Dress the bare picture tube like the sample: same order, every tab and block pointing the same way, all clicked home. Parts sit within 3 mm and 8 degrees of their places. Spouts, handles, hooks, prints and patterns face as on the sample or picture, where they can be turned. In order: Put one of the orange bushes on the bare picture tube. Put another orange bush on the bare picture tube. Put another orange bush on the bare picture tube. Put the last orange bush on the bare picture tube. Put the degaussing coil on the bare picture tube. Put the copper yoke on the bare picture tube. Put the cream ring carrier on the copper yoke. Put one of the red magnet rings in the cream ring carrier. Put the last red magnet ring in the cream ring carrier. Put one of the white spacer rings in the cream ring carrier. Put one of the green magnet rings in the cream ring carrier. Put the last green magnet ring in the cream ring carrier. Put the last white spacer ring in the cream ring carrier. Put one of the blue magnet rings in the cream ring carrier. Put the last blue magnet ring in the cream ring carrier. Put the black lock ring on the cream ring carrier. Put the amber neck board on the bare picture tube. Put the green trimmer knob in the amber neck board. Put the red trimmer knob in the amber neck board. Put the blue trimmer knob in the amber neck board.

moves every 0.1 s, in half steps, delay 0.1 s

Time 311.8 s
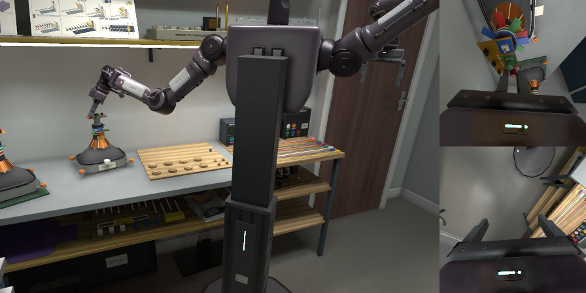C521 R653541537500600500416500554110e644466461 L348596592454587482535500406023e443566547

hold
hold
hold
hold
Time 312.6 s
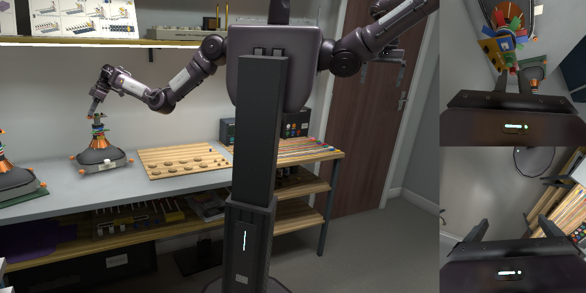C521 R653541537500600500416500554110e644466461 L348593592454587482535500406023e442566547

L519474510500508500505
L541484521500514500500
L563496535500520500500
L580510543500526500500
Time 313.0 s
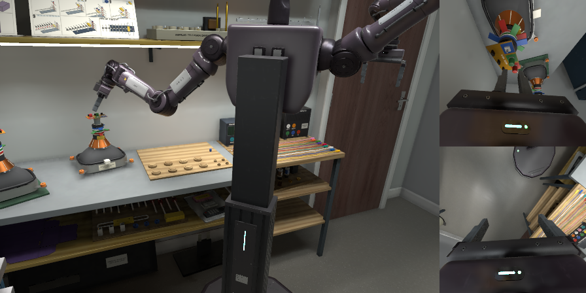C521 R653541537500600500416500554110e644466461 L356590597452587487525500403028e447570546

L590520546502532500500
L596530543500534500500
L593538539500534500500
L593542539500534498500
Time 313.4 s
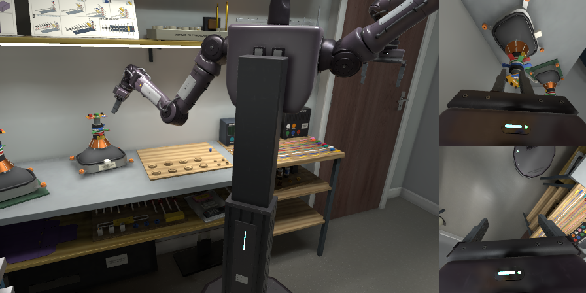C521 R653541537500600500416500554110e644466461 L377597608450586500500500400028e459579542

L595542537500534498500
L595542537502532500500
L595542537500532500500
L595542539500534498500
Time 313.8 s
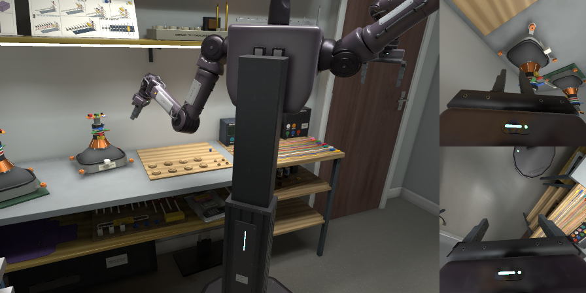C521 R653541537500600500416500554110e644466461 L398606617451587512475499403028e469585536

L593542539500534498500
L593542537500532500500e513502472
L593542537502532500500e501496472
L593544537502534498500
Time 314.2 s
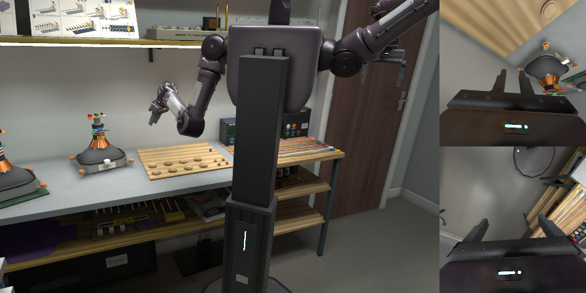C521 R653541537500600500416500554110e644466461 L419616626456587524451499413028e473585530

L595544537500534498500
L597542537500534500500
L595542537500534500500
L595542537500534498500
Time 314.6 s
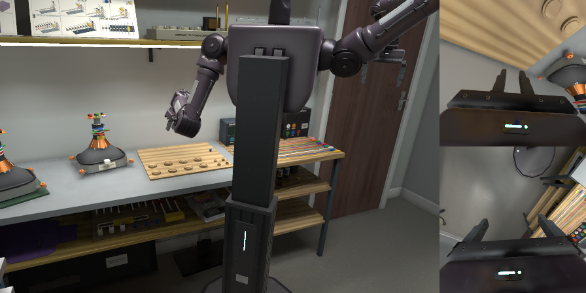C521 R653541537500600500416500554110e644466461 L441626635464587534430499428028e468583527

L595542539502534498500
L595540537502532500500
L595542535500532500500e474492533
L595542537500534498500e483496540
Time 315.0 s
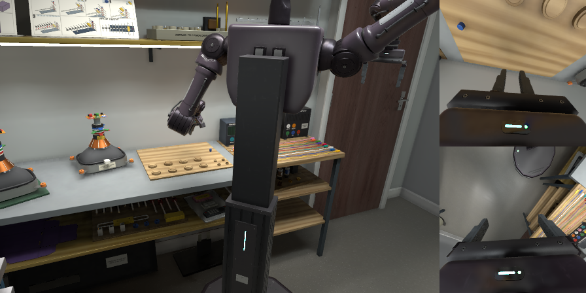C521 R653541537500600500416500554110e644466461 L462635644474587542414499448028e462581532

L595540537500534498500
L593538533500532500500
L584538530502528500500
L567540524502524498500
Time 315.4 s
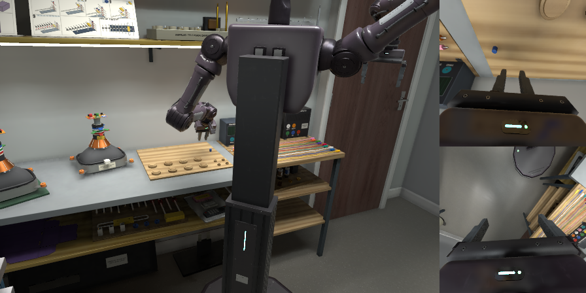C521 R653541537500600500416500554110e644466461 L483645652485587547405499470028e461581542

L550542518500518498500
L529534509500510500500
L510524503
L502512500
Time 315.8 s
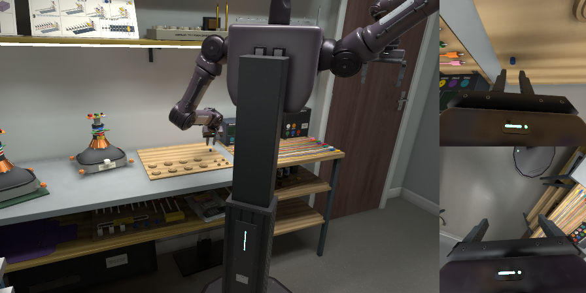C521 R654541537500600500416500554110e644466461 L490652655489587549402499479028e463582547

L500504496500502498500
hold
hold
hold
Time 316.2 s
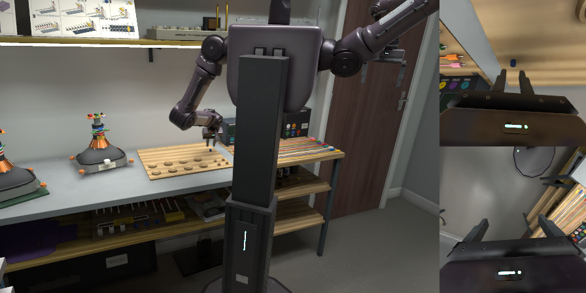C521 R653541537500600500416500554110e644466461 L490653655490587548402500480028e463582547

hold
hold
L498498500
L498500500
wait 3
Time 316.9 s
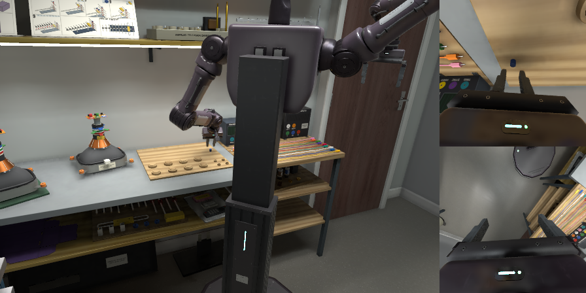C521 R653541537500600500416500554110e644466461 L490653655490587548402500480028e464582547

L498506500
L498514500
L498524498502498500500
L500530498
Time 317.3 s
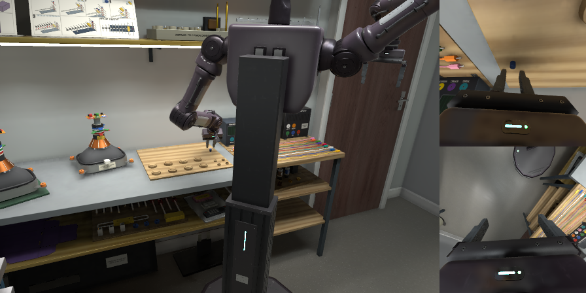C521 R653541537500600500416500554110e644466461 L490657655490587549402500479028e464582548

L498526500
L500518500
L500508498
hold
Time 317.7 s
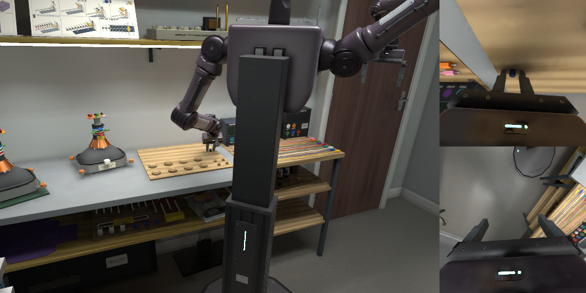C521 R654541537500600500416500554110e644466461 L490661655490586549402500479028e465582549

L498500498500500500472
hold
hold
hold
L500500498
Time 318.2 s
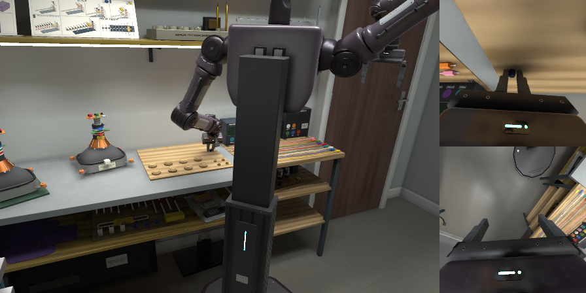C521 R653541536500600500416500554110e644466461 L490661655489586549402500479013e465582549

hold
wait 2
L500490498
L500478498
L496458498500498500500
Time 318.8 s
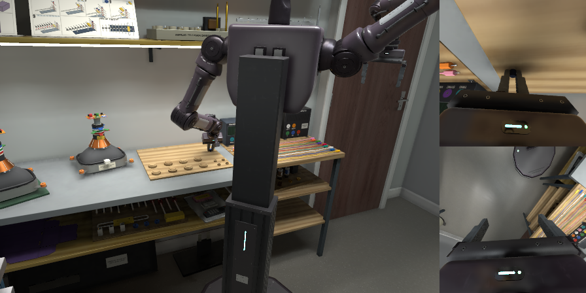C521 R653541537500600500416500554110e644466461 L490660655490586549402500479013e464582548

L487444495500496500500
L466442488500490500500
L443450481500480500500
L424452475500472500500
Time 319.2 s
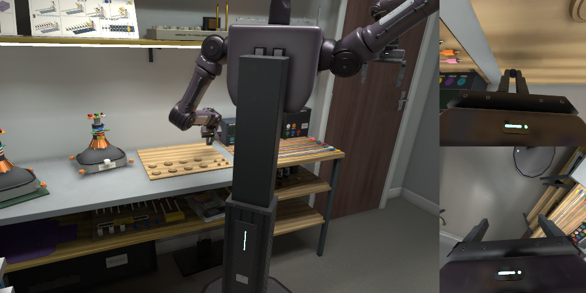C521 R654541537500600500416500554110e644466461 L485648653487587548404500473013e462581543

L412450468500468500500e490494463
L407450467500468500500
L407450467500468502500
L407450467500466502500
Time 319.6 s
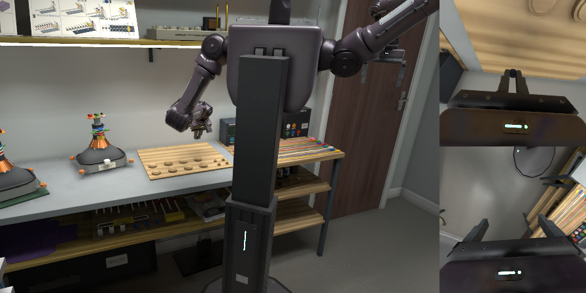C521 R653541536500600500416500554110e644466461 L465637647476587544413500451013e462581533

L407450467500466500500
L407450467500468500500
L407450467500468502500
L409450464500466502500
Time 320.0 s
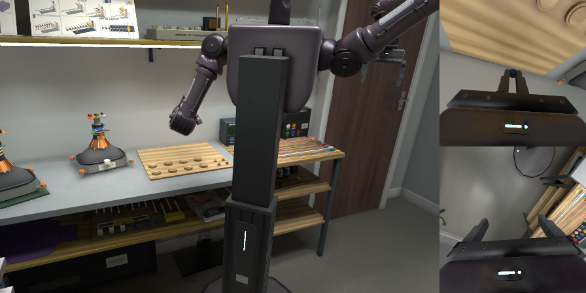C521 R653541537500600500416500554110e644466461 L445626639465586537428500431013e468583529

L409450464500466500500
L407448467500468500500
L407450467498468500500
L409450464498466500500
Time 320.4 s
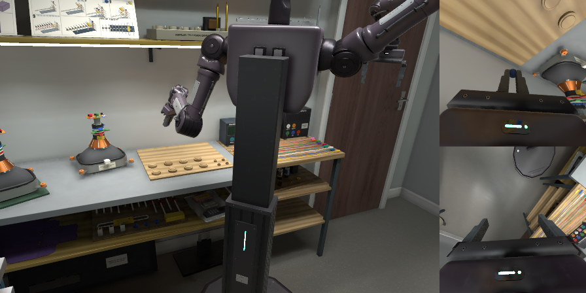C521 R653541537500600500416500554110e644466461 L425615631457587526448500415013e472585533

L409448464500466502500
L409450464500468502500
L409450462500468502500
L409448464500466500500
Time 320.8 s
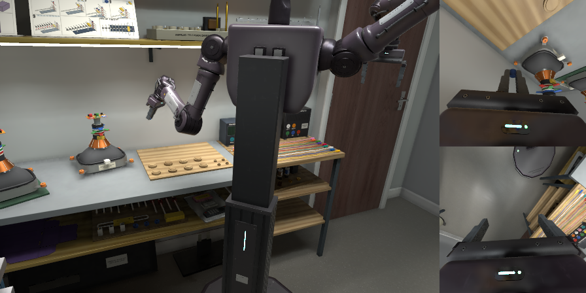C521 R653541537500600500416500554110e644466461 L404604624452587515471500404013e468584540

L411450464500466500500
L415454466500468502500
L421460465500472502500
L423468461500472500500
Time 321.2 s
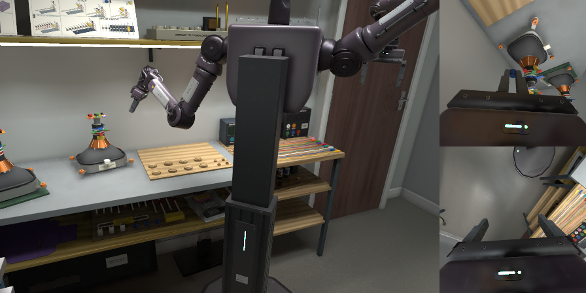C521 R653541537500600500416500554110e644466461 L385594616450586502496500400013e458579546

L422478457500472500500
L426488456500474502500
L432494456500476502500
L443500460500478502500
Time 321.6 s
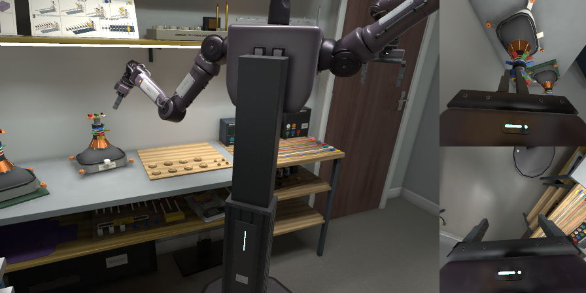C521 R653541537500600500416500554110e644466461 L368590607451587492517500401013e450573547

L454504467500482502500
L471510479500490500500
L488514487500496500500
L497508494
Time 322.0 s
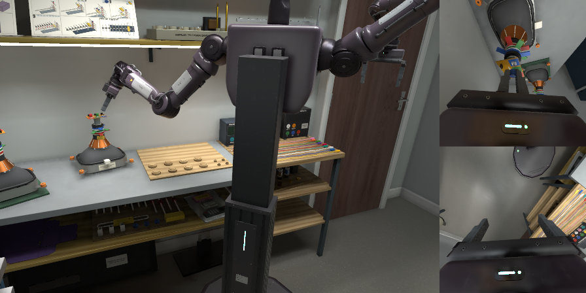C521 R653541537500600500416500554110e644466461 L359592601452587486528500404013e447570547

hold
hold
hold
hold
hold
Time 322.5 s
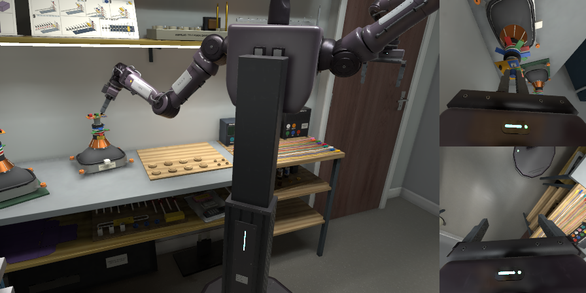C521 R653541537500600500416500554110e644466461 L359593601452586486528500404013e447570547

hold
hold
hold
L502496496
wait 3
L502498498
